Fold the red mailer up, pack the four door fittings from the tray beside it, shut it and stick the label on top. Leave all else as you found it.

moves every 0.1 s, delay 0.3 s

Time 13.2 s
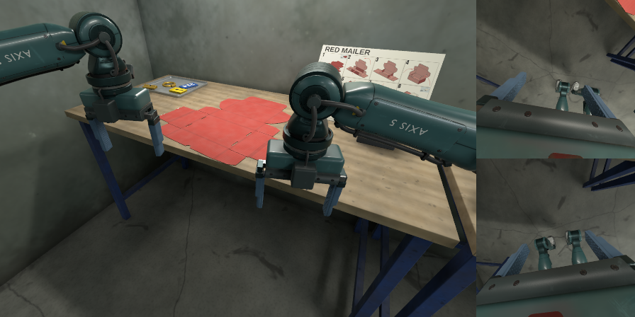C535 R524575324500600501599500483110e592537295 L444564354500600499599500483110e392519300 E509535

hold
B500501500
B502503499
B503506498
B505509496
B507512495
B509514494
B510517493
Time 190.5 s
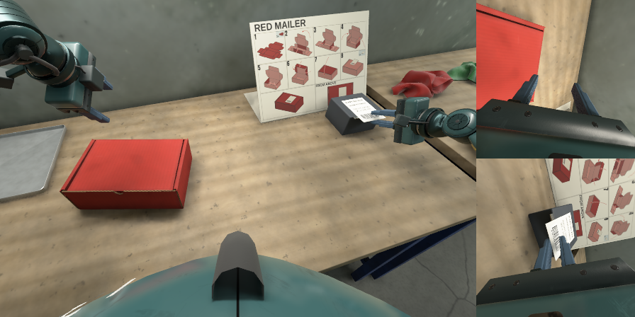C547 R600599386468550581487414549013e624558268 L427571360500586552500448586067e374532278 E500548

R499484505500500500497
R499484506
R498481506500500500497
R498478506499500499500
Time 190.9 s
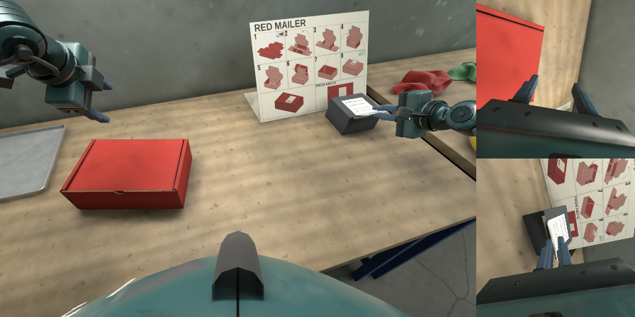C547 R599593388469550581487414549006e624557270 L427571360500586552500448586067e374532278 E500548

R497473504495500498500e500484508
R493470501492500498500
R480474495493502498500
R465484488494503499500
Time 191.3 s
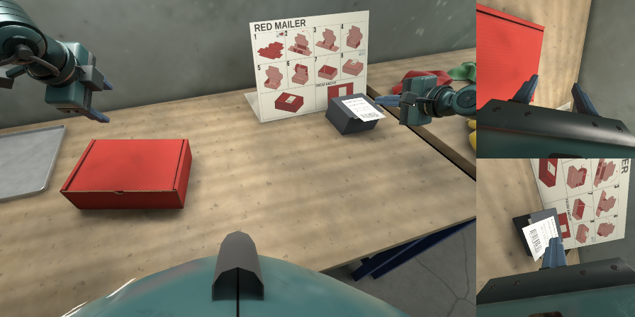C547 R599585391469552580486414550000e623553272 L427571360500586552500448586067e374532278 E500548

R456493484495503499500
R453497483496504500500
R451500483497504500500
R451499483497504500500
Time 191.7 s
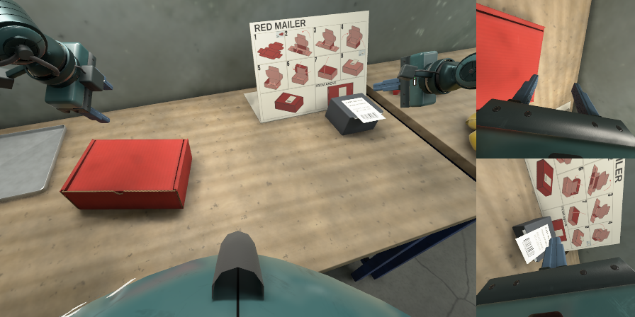C547 R588575387473560575486420559000e624548274 L427571360500586552500448586067e374532278 E500548

R451499482496504500500
R451499482496504500500
R451500483497504500500
R451500483497504500500
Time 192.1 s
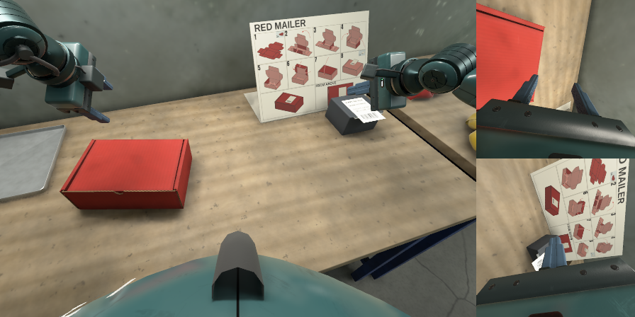C547 R567575380478564574489423563000e621549279 L427571360500586552500448586067e374532278 E500548

R452500482497504500500e477503526
R452499482496504500500e475501527
R452499482496504499500e470501529
R451500482497504499500
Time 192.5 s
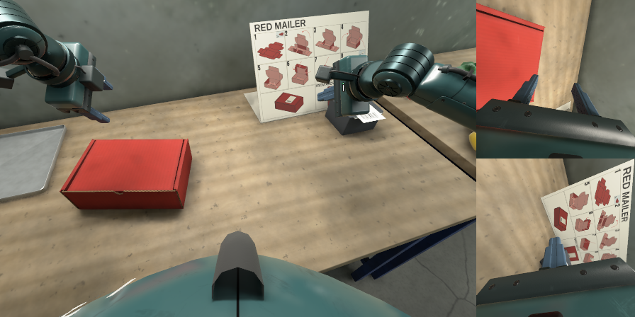C547 R546575373482567572493426567000e613552289 L427571360500586552500448586067e374532278 E500548

R451500482497504500500
R451499482497504500500
R452499483497504499500
R455499484497504499500
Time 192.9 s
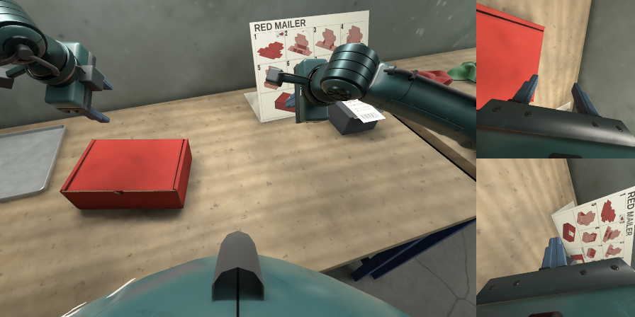C547 R525574365487571569497430571000e598553301 L427571360500586552500448586067e374532278 E500548

R472500490
R490500496
R500500500499500501500
hold
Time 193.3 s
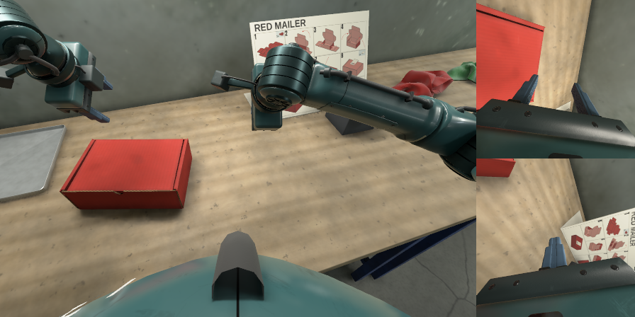C547 R506574358492574567500433574000e582553310 L427571360500586552500448586067e375532278 E500548

hold
R522503504502498500534
R544505507504496500500
R555505508505495501500
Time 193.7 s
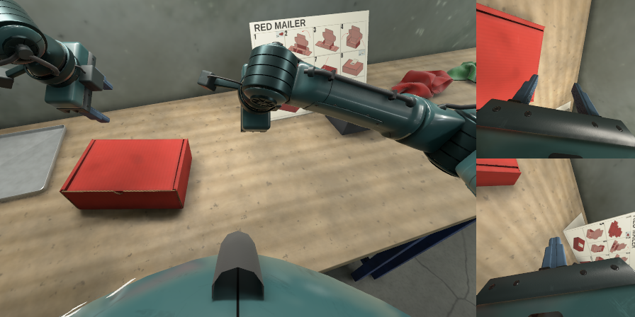C547 R505574358492574566501433575000e581553310 L427571360500586552500448586067e374532278 E500548

R553505508505495501500e553499466
R552505508505495500500e549496463
R552506508505495500500e545495460
R552506508505495501500
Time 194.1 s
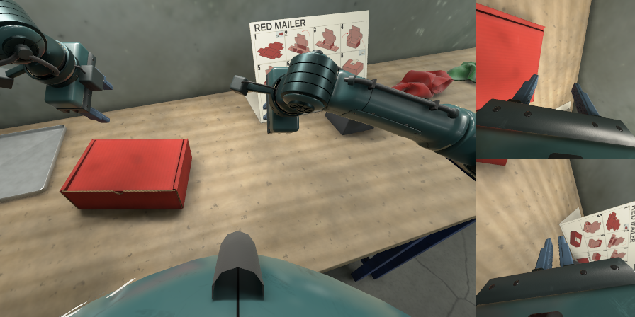C547 R523575361487570570497429571022e602554298 L427571360500586552500448586067e374532278 E500548

R552505508505495501500
R552506508505496501500
R552507508505496501500
R552509508505496501500
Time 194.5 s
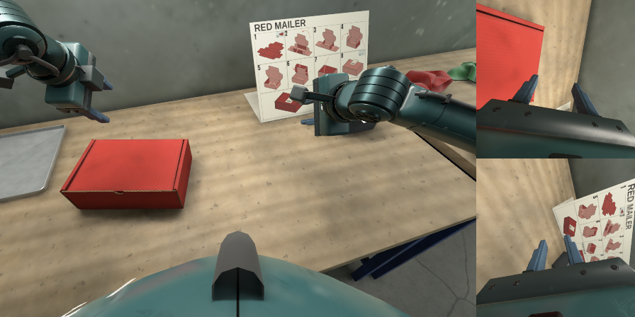C547 R545578364481565574493424565034e619551280 L427571360500586552500448586067e374532278 E500548

R552511509505496501500
R550513510505497500500
R549514510504497500500
R549516510504497501500
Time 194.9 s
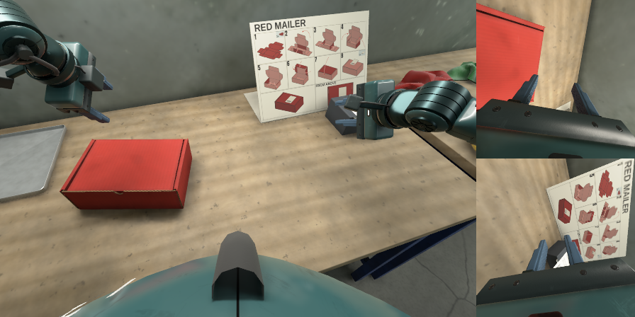C547 R567581367476559577490419558034e628547264 L427571360500586552500448586067e374532278 E500548

R550516510504497501500
R548515509504497500500
R544513509504498500500
R529509506503498500500e499510498
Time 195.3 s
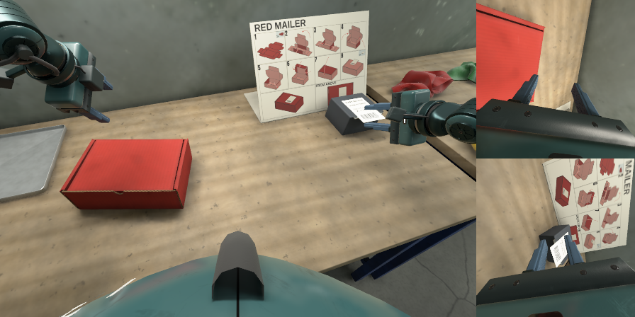C547 R589588371472554579488416553034e630545258 L427571360500586552500448586067e374532278 E500548

R512505503e499509498
R503502500e499506500
R500499500e500501498
hold
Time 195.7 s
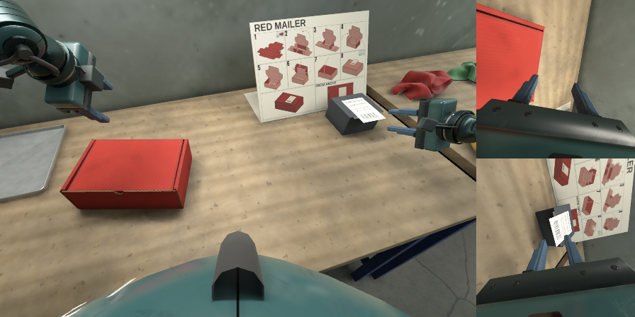C547 R604593374469550581487414548034e630548257 L427571360500586552500448586067e374532278 E500548

hold
R496505510
R493509519
R492511521
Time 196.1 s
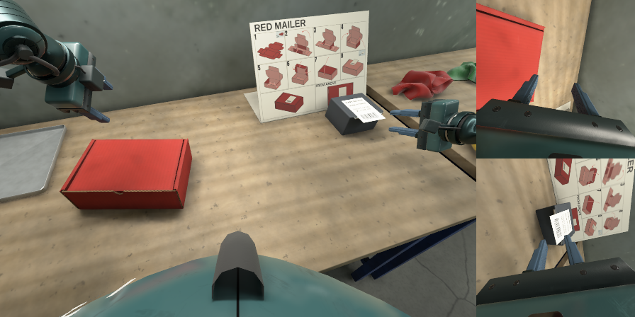C547 R605593374469550581487414548034e630548257 L427571360500586552500448586067e374532278 E500548

R494509516
R495508513
R496507512
R496507511
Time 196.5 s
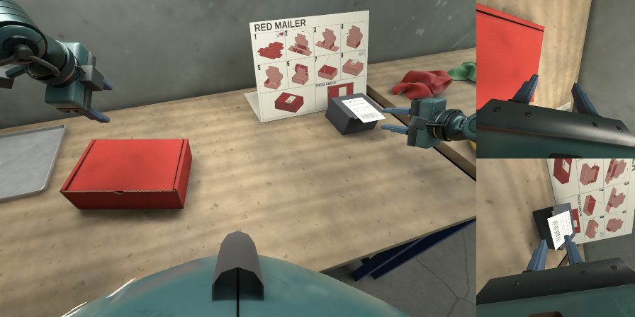C547 R602596381469550581486414549034e627554264 L427571360500586552500448586067e374532278 E500548

R496506509
R497504506
R499502504
hold
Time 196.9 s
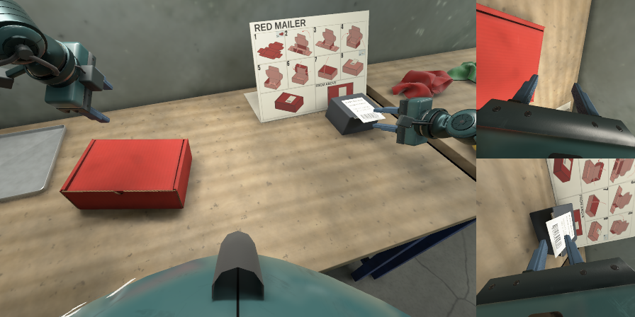C547 R600599386469550581487414549034e624557269 L427571360500586552500448586067e374532278 E500548

hold
hold
R500500500501500501492
hold
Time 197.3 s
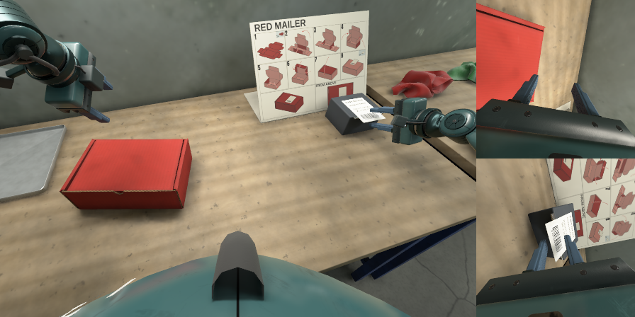C547 R600600388469550581486414549034e623557270 L427571360500586552500448586067e374532278 E500548

R500499500
R499499500500500500492
R500499500
R500499500500500500492
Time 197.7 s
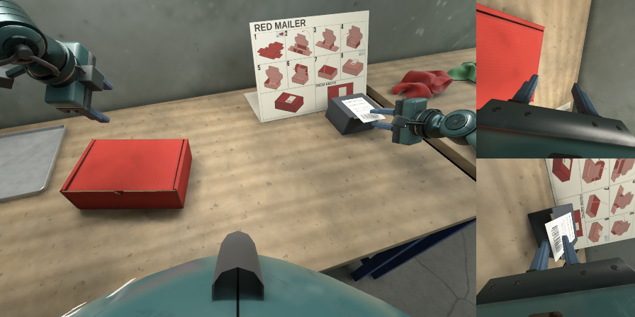C547 R600600388468549581487413548026e623558269 L427571360500586552500448586067e374532278 E500548

R500498501
R499497501500500500496
R500497501
R500498501500500500497
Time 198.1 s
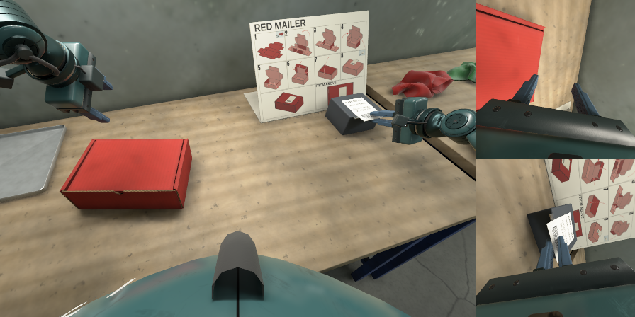C547 R600599388468549581487413548010e623558270 L427571360500586552500448586067e374532278 E500548

R500498501
R500501500
R500500500
hold
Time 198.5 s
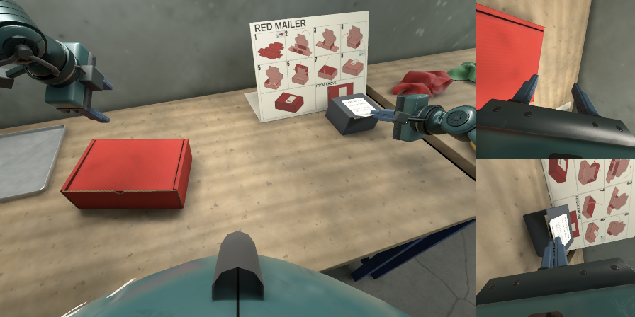C547 R599597388468548582487413547000e624557270 L427571360500586552500448586067e374532278 E500548

hold
R500495501
R499490502
R499487503
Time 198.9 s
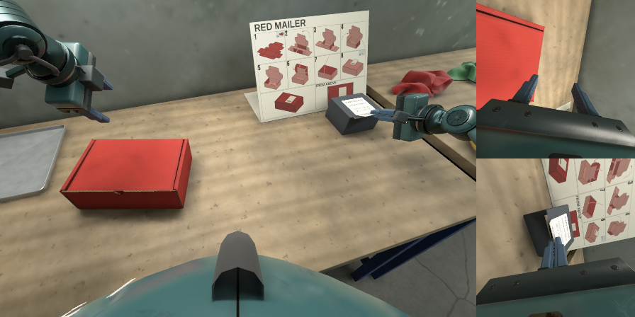C547 R599597388468549581487413547000e623557270 L427571360500586552500448586067e374532278 E500548

R499488505
R498489506
R498489507
R498489507e498495508
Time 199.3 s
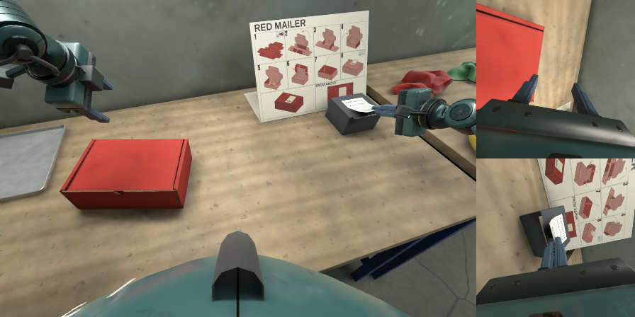C547 R599593389468549581487413548000e624555271 L427571360500586552500448586067e374532278 E500548

R498488507e498494508
R498487507e498494507
R498486507
R498483506498500500500
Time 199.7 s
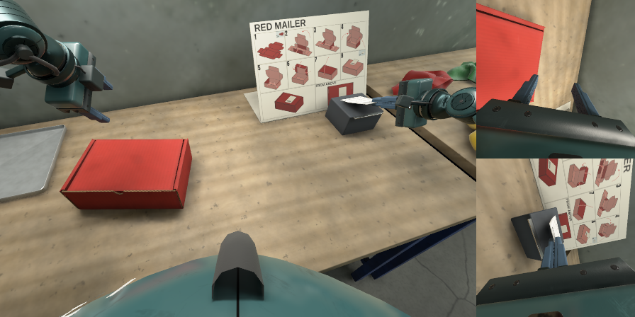C547 R598588392468549581487413548000e623554273 L427571360500586552500448586067e374532278 E500548

R498480505497500499500
R499477504495500498500
R500478503493500498500
R500484501494500498500
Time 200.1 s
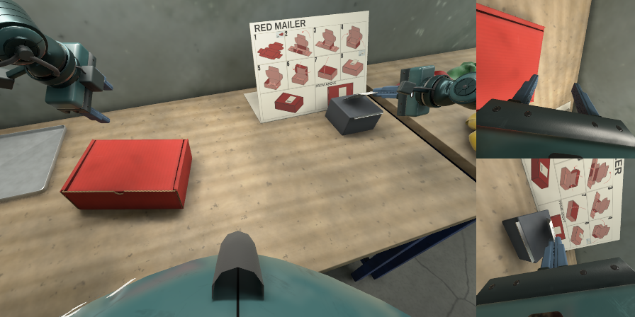C547 R597581395469551580487414549000e622551276 L427571360500586552500448586067e374532278 E500548

R500493500497500499500
R500498500499500500500
hold
hold
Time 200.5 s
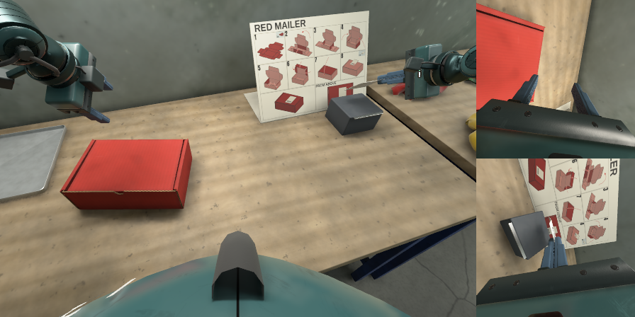C547 R597574396470558576485419556000e621547279 L427571360500586552500448586067e374532278 E500548

hold
R480500492499501500500
R460500484497503500500
R451500479497504499500
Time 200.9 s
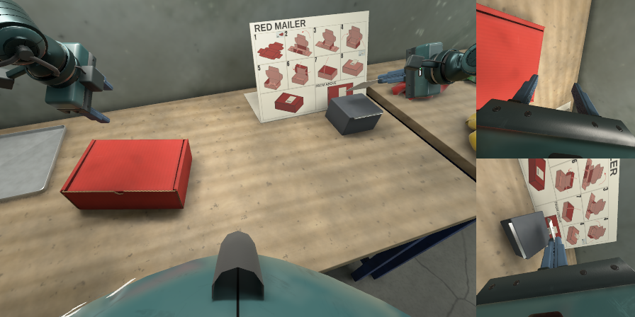C547 R597574396470558576485419556000e621547279 L427571360500586552500448586067e374532278 E500548

R451500480497504499500
R451501480496504500500
R451500480496504500500e494498510
R452500480497504500500e491498514
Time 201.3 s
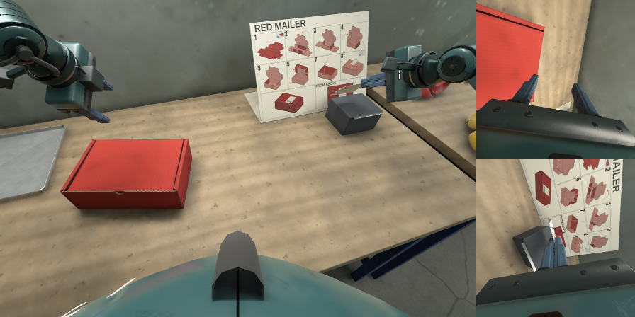C547 R579574388474561575487421560000e622546278 L427571360500586552500448586067e374532278 E500548

R452500481497504500500
R452500480496504500500
R452500480496504500500
R452500480497504500500
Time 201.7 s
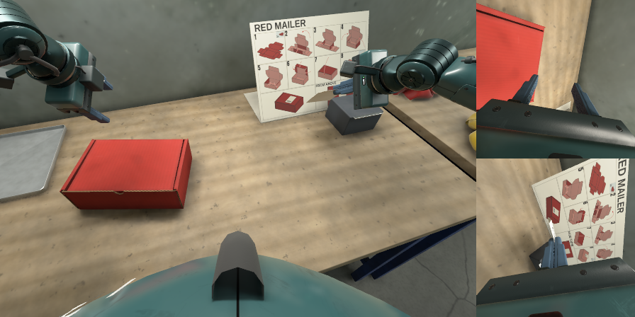C547 R558574380479565573490424564000e619546283 L427571360500586552500448586067e374532278 E500548

R452500480497504500500
R452500480496504499500
R452500480496504499500
R452500480497504500500e463498527
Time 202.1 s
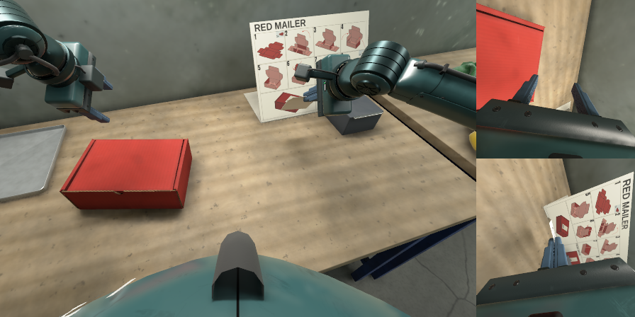C547 R537574371484568571494427568000e610547293 L427571360500586552500448586067e374532278 E500548

R452500480497504500500
R452500481496504499500
R455500482497504499500
R472500488498503500500
